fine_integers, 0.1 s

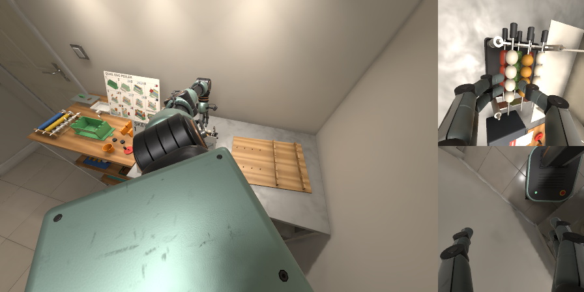R 224 -277 905, -3 -12 -99, -7 99 -12, 126, tips 0 -75 146, 12 74 147, -12 74 147. L 258 701 950, -22 -33 -92, -58 -71 39, 23, tips 0 21 145, 12 -20 146, -12 -20 147. Base. Head 66 52. Camera 83 70 1589, 25 55 -79, 91 -41 0
22438,-27664,90500,1003,-31009,1826,12610,0,-7489,14558,1152,7364,14674,-1151,7364,14674,25772,70087,94994,25919,-9108,-1424,2329,0,2073,14532,1151,-1956,14640,-1151,-1976,14668,0,0,0,11487,9160

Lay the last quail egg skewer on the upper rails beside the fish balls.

22401,-27675,90508,1002,-31013,1814,12610,0,-7487,14560,1151,7360,14675,-1152,7360,14675,27029,69143,98548,25907,-9103,-1422,4103,0,3373,14532,1151,-3256,14640,-1152,-3276,14668,-3,3,-1,11461,9156
